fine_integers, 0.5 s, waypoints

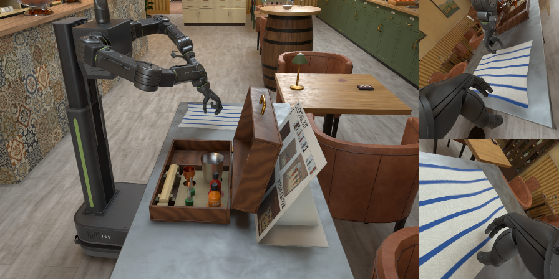R 551 -60 59, -12 -15 -98, 94 30 -16, 37, tips 12 15 104, 20 64 105, 6 65 105, -8 34 55, -18 33 50. L 425 208 124, 0 0 -100, -77 64 0, 47, tips 13 -9 104, 20 -69 105, 5 -69 105, -8 -33 55, -18 -33 50. Base. Camera 775 -1584 694, -13 88 -45, 99 15 -1
55072,-5975,5890,-18267,-25282,3086,3702,1248,1484,10396,2003,6434,10546,582,6459,10532,-799,3425,5530,-1757,3313,4961,42461,20831,12442,-13282,28448,-19,4702,1269,-939,10441,2033,-6916,10529,478,-6886,10525,-799,-3349,5539,-1810,-3259,4992,0,0,0

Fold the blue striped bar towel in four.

58277,-7914,6266,-21914,-22528,36,3726,1255,1468,10396,1994,6367,10545,583,6445,10528,-804,3374,5583,-1737,3315,4970,42465,20830,12440,-13281,28448,-9,4756,1278,-920,10437,2032,-6935,10530,476,-6877,10527,-802,-3340,5538,-1797,-3261,4999,-1,-7,0
